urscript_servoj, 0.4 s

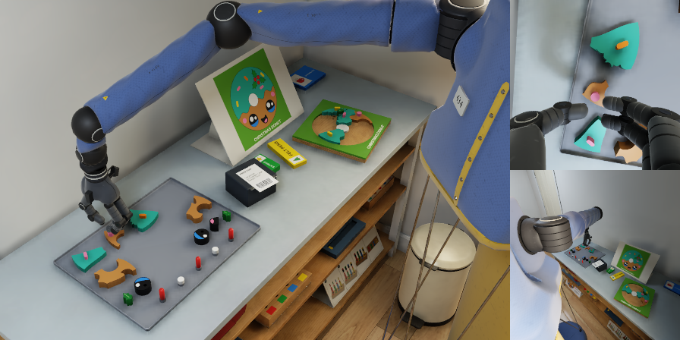R joints 86 27 -117 53 -64 15 -20, 970 -367 60, -1 1 -100, -76 65 2, 20, tips 0 -22 159, 15 20 160, -15 20 160. Torso joints 857. Camera 851 950 1276, -18 -76 -63, -98 22 1
servoj([1.5062, 0.4789, -2.0480, 0.9235, -1.1232, 0.2589, -0.3541])
rq_move(222)
set_thumb([0.000, -0.022, 0.159])
set_index([0.015, 0.020, 0.160])
set_middle([-0.015, 0.020, 0.160])
set_torso([0.857])

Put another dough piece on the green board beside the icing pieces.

servoj([1.4886, 0.4730, -2.0478, 0.9115, -1.1032, 0.2443, -0.3550])
set_middle([-0.015, 0.021, 0.160])
